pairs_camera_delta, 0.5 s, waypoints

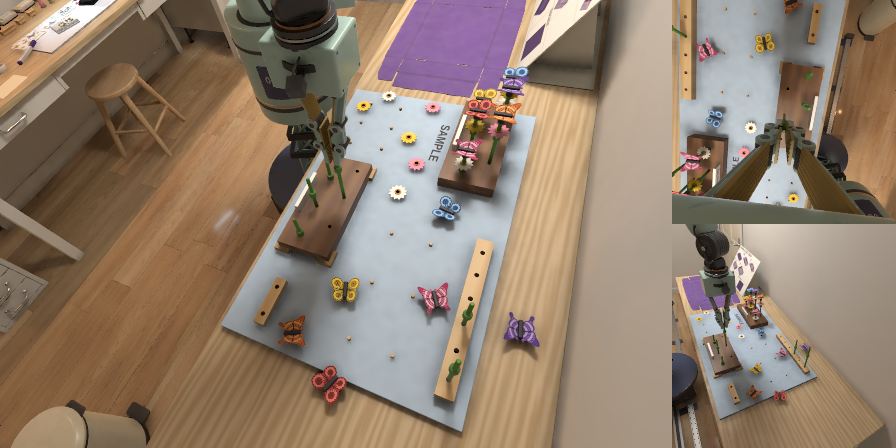R -4 -140 710, 15 53 83, -90 -26 34, 7. Base. Camera 1531, -15 -53 -83

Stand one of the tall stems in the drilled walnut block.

position x=+2 y=+7 z=+10 rotation rx=+0.0 ry=-0.5 rz=-0.3 grip=-1 | base forward=+0 left=+0 turn_left=+0.0
